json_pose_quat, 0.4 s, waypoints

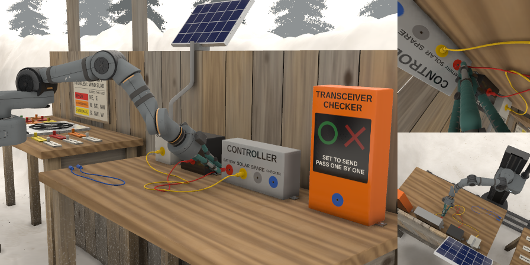R 667 -414 66, 79 -2 -61, -61 1 -79, 9. Base. Camera -397 -1595 452, 63 76 -16, 77 -64 0
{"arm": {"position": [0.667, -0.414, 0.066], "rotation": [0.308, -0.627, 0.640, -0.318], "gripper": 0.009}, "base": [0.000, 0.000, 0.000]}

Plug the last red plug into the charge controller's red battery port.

{"arm": {"position": [0.675, -0.415, 0.063], "rotation": [0.308, -0.627, 0.640, -0.319], "gripper": 0.000}}
